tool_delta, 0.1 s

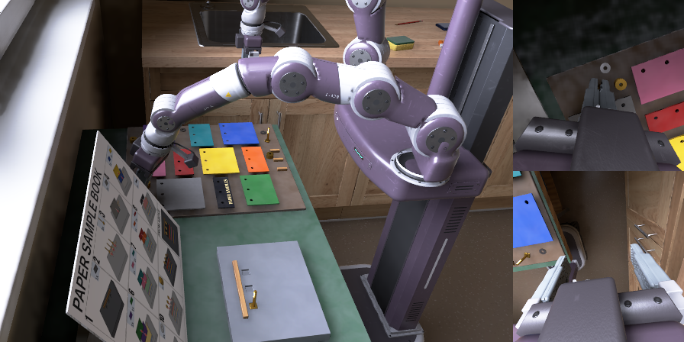R 27 615 1387, 0 100 0, -19 0 98, 94. L -218 706 895, -33 94 11, 32 0 95, 5. Base. Camera 1555, 5 59 81, 100 -8 0

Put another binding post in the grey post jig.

R500500500500500500500 L503500490500500500495 B500500500
